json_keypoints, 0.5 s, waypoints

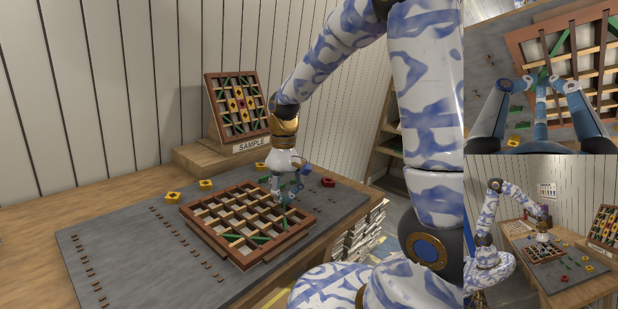R 416 -39 67, -12 -2 -99, 57 82 -9, 4, tips 0 -14 147, 5 5 145, -8 5 144. Base. Camera -33 403 452, 78 -48 -39, -51 -86 4
{"arm": {"points": [430.1, -35.5, 186.1, 409.3, -48.3, 68.0, 422.8, -28.7, 66.0], "thumb": [0.0, -13.6, 146.8], "index": [5.4, 4.8, 145.0], "middle": [-7.6, 4.9, 144.5]}, "base": [0.0, 0.0, 0.000]}

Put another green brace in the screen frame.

{"arm": {"points": [420.6, -28.3, 178.2, 409.0, -47.0, 59.8, 420.3, -30.6, 57.8], "thumb": [0.0, 1.8, 138.7], "index": [1.4, -7.9, 139.7], "middle": [-4.4, -4.9, 140.5]}}
